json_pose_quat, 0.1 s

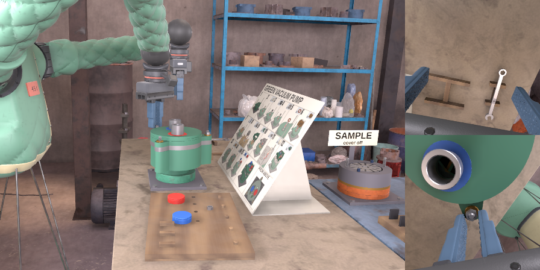R 515 -115 151, 0 0 -100, -71 -70 0, 17. L 593 121 207, 0 0 -100, -6 100 0, 110. Camera 508 -1324 389, 12 97 -22, 99 -11 3
{"right": {"position": [0.515, -0.115, 0.151], "rotation": [0.001, -0.923, 0.385, 0.002], "gripper": 0.017}, "left": {"position": [0.593, 0.121, 0.207], "rotation": [0.001, -0.030, 1.000, 0.000], "gripper": 0.110}}

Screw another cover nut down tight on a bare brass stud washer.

{"right": {"position": [0.512, -0.118, 0.150], "rotation": [0.001, -0.991, 0.133, 0.003]}, "left": {"position": [0.592, 0.121, 0.207]}}
